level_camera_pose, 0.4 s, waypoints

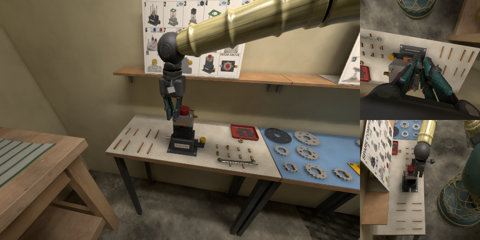R -26 289 457, -1 100 0, -95 -1 31, 12. Camera 509, 0 57 82, 100 0 0
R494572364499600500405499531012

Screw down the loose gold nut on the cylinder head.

R491572367499600501459499591000
